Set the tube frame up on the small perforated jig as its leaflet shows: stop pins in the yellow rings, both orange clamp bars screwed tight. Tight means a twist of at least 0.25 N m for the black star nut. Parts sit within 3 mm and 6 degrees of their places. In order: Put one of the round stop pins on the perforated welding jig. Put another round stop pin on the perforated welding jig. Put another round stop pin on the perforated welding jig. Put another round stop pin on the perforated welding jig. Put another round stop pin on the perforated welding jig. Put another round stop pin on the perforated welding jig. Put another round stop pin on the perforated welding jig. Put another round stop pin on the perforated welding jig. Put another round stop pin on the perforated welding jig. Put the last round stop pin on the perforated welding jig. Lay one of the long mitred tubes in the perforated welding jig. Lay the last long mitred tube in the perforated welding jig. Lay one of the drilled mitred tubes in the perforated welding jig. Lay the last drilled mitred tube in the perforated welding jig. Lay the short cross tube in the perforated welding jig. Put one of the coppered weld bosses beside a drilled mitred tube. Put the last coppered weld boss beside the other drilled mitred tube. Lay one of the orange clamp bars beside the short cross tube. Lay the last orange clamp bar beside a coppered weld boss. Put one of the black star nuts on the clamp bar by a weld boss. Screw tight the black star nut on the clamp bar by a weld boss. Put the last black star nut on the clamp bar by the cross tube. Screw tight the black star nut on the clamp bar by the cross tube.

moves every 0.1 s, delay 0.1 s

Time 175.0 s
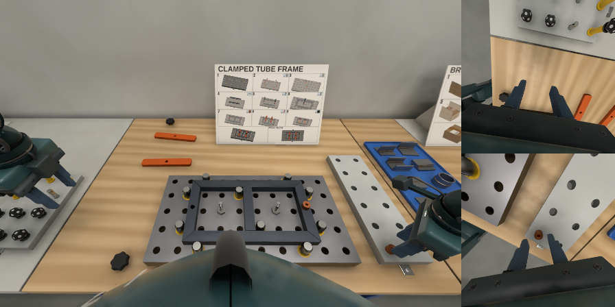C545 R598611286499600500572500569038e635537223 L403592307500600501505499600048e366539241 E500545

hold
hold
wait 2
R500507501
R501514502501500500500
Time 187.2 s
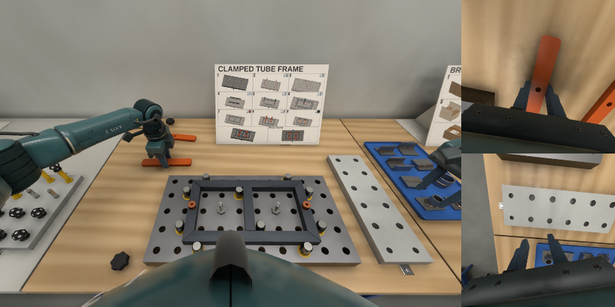C545 R619593307499600500471499596038e636538233 L442624361500600500499500600030e403558298 E500545

L507451494500503500500
L517451484500513500500
L528460473500523500500
L535477465499531500500
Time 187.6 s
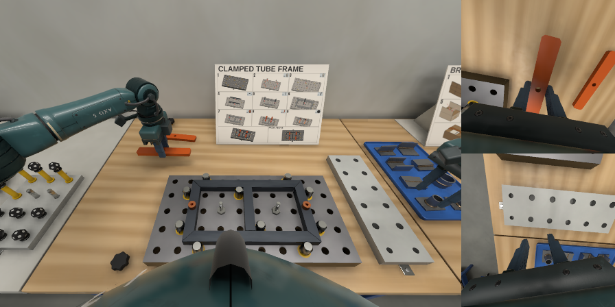C545 R619593307499600500471499596038e636538234 L446607358500600501507499600030e400551298 E500545

L538490462499535500500e500494501
L537498463500535500500
L536498465500535500500
L535498465499536500500
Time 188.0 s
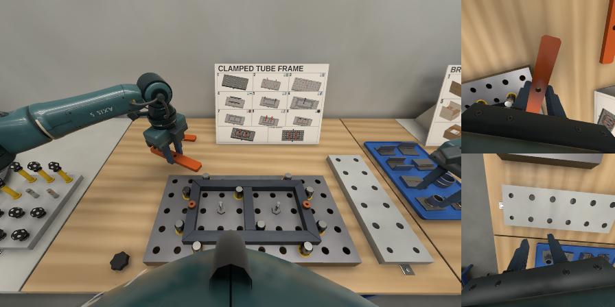C545 R619592307499600500471500596038e636538234 L461601343500600501552499585030e400548298 E500545

L535498465499536500500
L536499464500536500500
L536499464500535500500
L536498464500532500500
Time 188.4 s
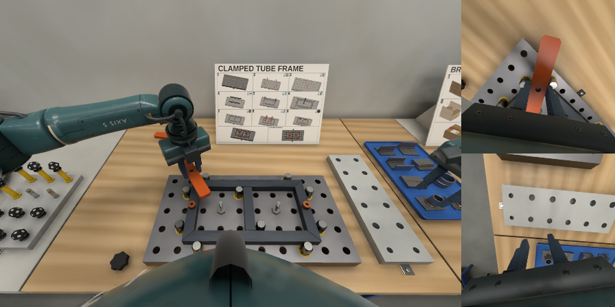C545 R619592307499600500471499596038e636538234 L474601330500600500585500552030e405548301 E500545

L535498466500527500500
L530499471500521500500
L523500476500514500500
L514503485500508500500
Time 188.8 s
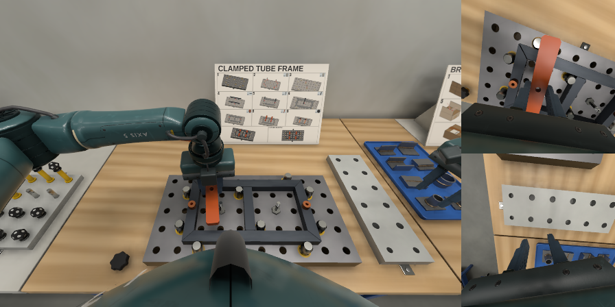C545 R619592307499600500471499596038e635538234 L490601314500600501600500507030e415549306 E500545

L506506493
L502505498
hold
hold
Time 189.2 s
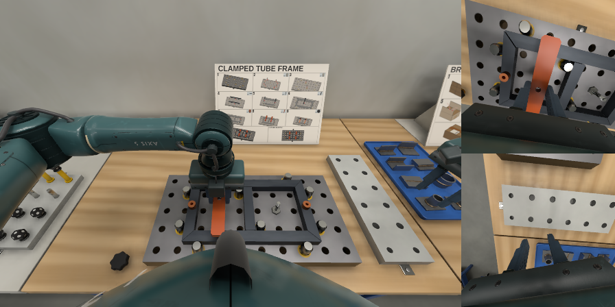C545 R619592307499600500471499596038e636538234 L494603310499600501600501500030e419551307 E500545

hold
hold
L501499500498501499500
L502500499497501499500
hold
